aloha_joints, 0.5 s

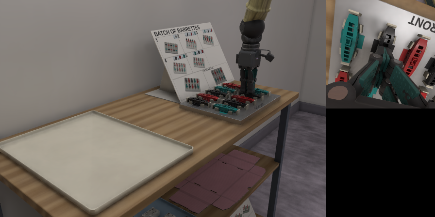R joints 141 24 -30 113 4 -23 -36, 548 -597 55, -1 -1 -100, 9 100 -1, 0. Torso joints 597. Base. Camera 157 535 411, 53 -77 -35, -82 -57 -1
[2.465, 0.414, -0.525, 1.964, 0.073, -0.410, -0.636, 0.00, 0.597, 0.000, 0.000, 0.000]

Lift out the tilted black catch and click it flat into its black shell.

[2.499, 0.413, -0.534, 1.983, 0.071, -0.406, -0.638, 0.00, 0.596, 0.000, 0.000, 0.000]
